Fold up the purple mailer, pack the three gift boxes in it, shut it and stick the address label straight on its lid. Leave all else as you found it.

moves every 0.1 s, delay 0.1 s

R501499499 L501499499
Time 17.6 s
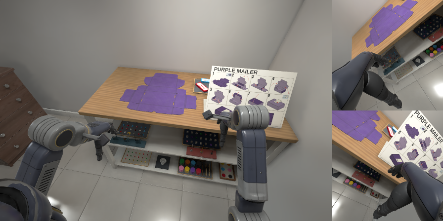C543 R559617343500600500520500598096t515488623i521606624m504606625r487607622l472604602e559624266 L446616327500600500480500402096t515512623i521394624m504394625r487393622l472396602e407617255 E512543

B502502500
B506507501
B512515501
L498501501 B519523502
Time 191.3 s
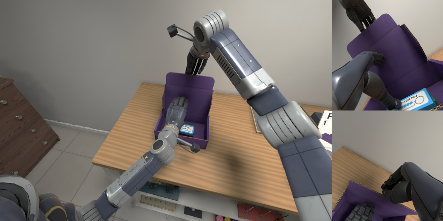C544 R525574384484598507523497597000t514540623i521549625m504550624r487551622l472553609e572562302 L521616366524562575480579441096t514512621i521388621m504388622r488387618l472391599e445631267 E512544

R495501476507500498500 Lt500517493l500500499
R494504475508500497500t502516493i500494496m501496498 Lt500518492m500497500l500501500
R493508476507500495500t504529484i499486492m501492496 Lt502519491m500496499
R493510478507500493500t505534479i498481489m501489495e509509496 Lt501520490m500495499
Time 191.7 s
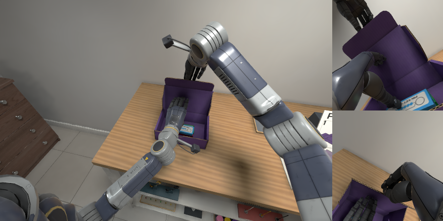C544 R523574374488597518523485596000t514545622i522551626m504550625r487551622l472553609e577569300 L521615366524560576481580443096t514513622i521388621m504391623r488389619l472390598e445632266 E512544

R494513482507501492500t505527483i500481490m501490495e507506497 Lt501520489m500494499r499497499
R496515486507501492500t504518489i505484493m501492496 Lt501522488m499493499l500500501
R497516490507502492500t504512494i503486495m502493497r500496500l500496500 Lt503521488r499496499
R497518494508502493500t502507497i500490497m501493498 Lt498520488m499492498
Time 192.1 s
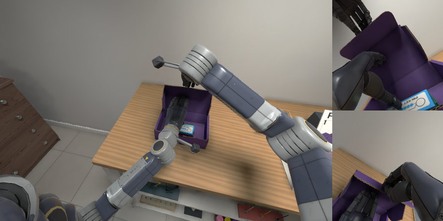C544 R521578368499595530521471593000t514551619i525548624m503551625r487551622l472553609e581572299 L521615366524560576481580443096t515514622i521388621m504391623r488389619l472390598e445632266 E512544

R498517497509502493500t501496503i497501501m501495498 Lt502521488m499491498r499495499
R499517499510502493500t501492505i498501501m501497499 Lt497520489m499491498
R500516501510501495500 Lt502521489m499491498r499496498
R501515503510501496500t501494504r500504500l500504500 Lt501521488
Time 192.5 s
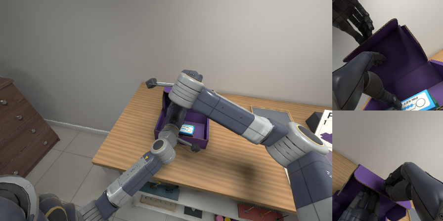C544 R521584367510589544520455587000t514554618i522548625m503551626r487547622l472549609e581576298 L521615366525561575481579442096t515514621i521388621m504388622r487386618l472390599e445631267 E512544

R501514504510501497500t502495503m501497498 L500509501t498520488m500493498r500500499
R501513504510500497500t501491504i499500500m501498499 Lt501521488r501502501
R501511504507500498500t500490503 Lt503520489
Ri500501500 Lt501518489m501499500r500502501
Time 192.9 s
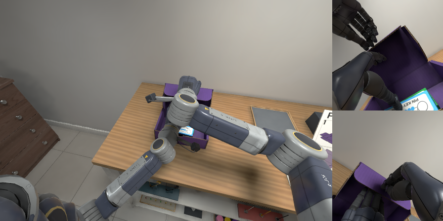C544 R521588369513581558518441579000t514554619i522549625m503551626r487551622l472553609e583580296 L521615366524562575481579441096t515520619i521388621m503382621r487386618l472390599e445631268 E512544

R501501503493500501500e498492503 Lm501501500
R501493503484500504500t499490503i501501501 L500510504
R501486504481499506500i501502501m500498499 L500505506505499498500t501512493m500503501
R501483504481498508500t498490502i501503501 L499499505507499498500t501510494i500501500m500504501
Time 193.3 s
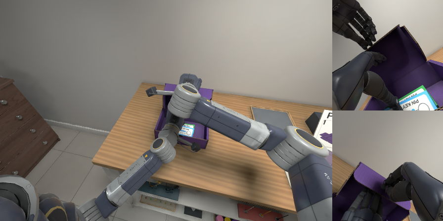C544 R521586368510588546520453586000t514553618i523548625m504551626r487551622l472553609e582578297 L521615366524563574480578440096t515526615i521388621m504383621r487387618l472390599e444631268 E512544

R502482506481498510500i501503501 L498492501507500498500t501508495m500504501
R503482508481498510500i502503501 L496484494t500495504i500504502m500505502r500504502l500503502e499501494
R503482509483499509500t497491502 L493477480500500499500t499489506e497501493
R503483509486499508500r500498500l500497500 L489476468493500501500t499491506m500504502l500507504
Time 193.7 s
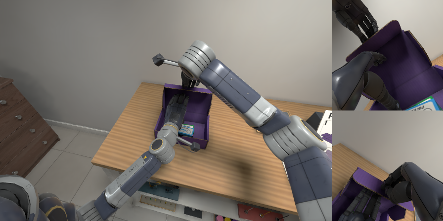C544 R522579370496598519522482596000t514551617i524547625m503550625r487551622l472553609e578571299 L520609364525559577482581444096t516529615i521390622m504389623r487389619l472392600e444631266 E512544

R503486508489499506500t497491502i502505502r500500499l501500500 L482484465487502502500t499498500i500505503m500505502r500504502
R504490508492500504500t496491502l500501500 L477493467483504502500t500492503i500508502m500508501r500508502l500506504
R503495505495500502500r500501500 L474500470481505501500t500483506i500509502m500504501r500510501l500504503
L472503473481505500500t500485506i500508501m500506500r500511500l501504502
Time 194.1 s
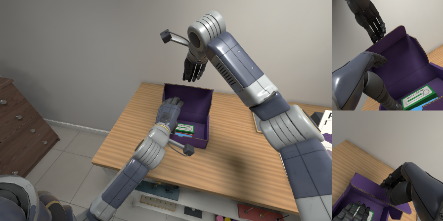C544 R523574373488599503522500597000t514549616i525551626m504548624r487551621l473553609e574564301 L512604349527574562478568430096t515519620i521398625m504397625r487396622l472398604e443632261 E512544

L469504478480506498500t500490503i500507500m500506500r500505500l501502501
Rt496496502 L466505484478507497500t500494501i500506500m500509500r500505500l500505502
R501500501500501498500t496494502i501502501m500504501r500502500l500502500 L462506499478507494500t500492500i500505500m500506500r500506500l500505502
R502501504500501497500t495490503i501505501m500507501r500505500l500505500 L460506513478507491500i500505500m500505500r500505500e464486531
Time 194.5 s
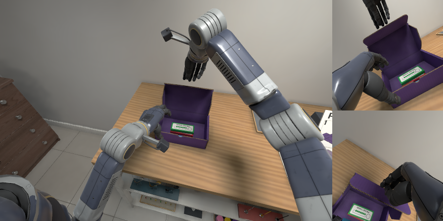C544 R523574374488599502522501597000t515548616i526553626m504548624r487551622l472553609e573563302 L499607340534587535473545415083t515504625i521407625m504405625r487405622l473406607e441632259 E512544

R503501505500500497500t495481503i500513502m500513501r500511500l500509500 L467507525476504490500m500505500r500505500l500501501e462481538
R503501505500500497500t495488502i500509501m500509501r500506500l500506500 L478508533475500490500t500496500m500505500e471477542
R504500505500500497500t499485502i499515502m500513500r500511500l501508500 L493509535478496491500t500498500i500502500m500501500e483479539
R504501504499500497500t501496502i499506500m500504500r500503500l500504500 L503510533481494492500t500488500i500506500m500502500e492482534
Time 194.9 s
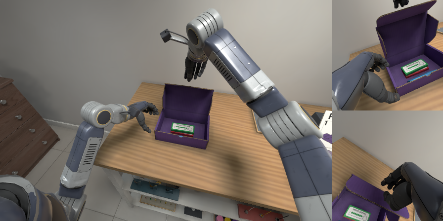C544 R524574376493600502523500597010t510533619i525559628m504559625r487560622l473561609e572562302 L487611351549587502475516405072t515498624i521411625m504410625r487411621l473409609e428625273 E512544

R504501503499500497500t502489503i500511499m500510500r500510500l500511500 L508511526485494494500t500499500i500501500m500501500
R503500503500500497500t502499502i499504498m500501500r500501500l499503500 L509513518489496496500t500499500i500499500
R503500504500500497500t502492502i499512499m500509500r500509500l500509500 L509515509494498498500i500497500
R503500504499500497500t502491501i498512498m500510500r500510500l500510500 L509515501
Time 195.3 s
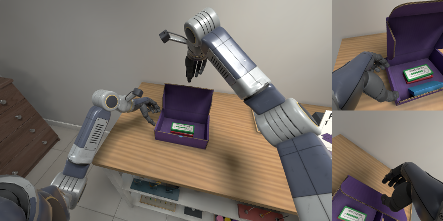C544 R525575378498600501523500597027t512525622i524566627m504567625r487567622l472569609e570560302 L490616361556582487481497402067t515494625i521413625m504411625r487411621l473409608e426619284 E512544

R502500502t502491501 L506515498
L503512498
Ri499501500 L500511498
Rt501500501 L500514498t497500500
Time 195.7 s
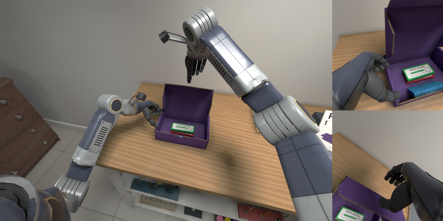C544 R526575380500600500523500597046t514516623i522578626m504577625r487577622l473579610e569559303 L492621362557581487482497402068t518495625i522412625m504411625r487411621l473409608e428621283 E512544

Ri499499500 L501514499t495500500
Rt501501501 Lt493500500i497500500
L502513498499499502500t491500499
Lt490499499
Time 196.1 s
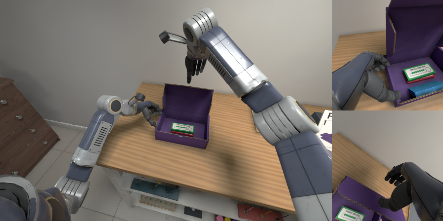C544 R526575380500600500523500597046t515516624i521577626m504577625r487577622l473580610e569559303 L491621362557581488482498402069t521496624i524412625m504411625r487411621l473409608e428621283 E512544

Lt489499499i496499500
Lt488499500i495499501
Lt487499500
R501500501 Lt486498500i495499500
R501500502 Li495499500
